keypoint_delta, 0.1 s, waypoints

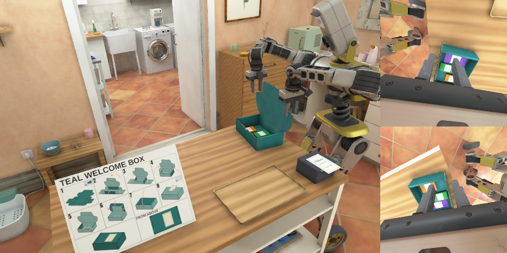R 351 584 1421, 6 100 -2, 96 -5 29, 36. L 443 584 1115, 4 100 5, -96 5 -29, 36. Base. Camera 800, -3 49 87, 100 6 0

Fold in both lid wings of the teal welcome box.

R502528501499499499499499499 L500527500501501499501501499 B500500500
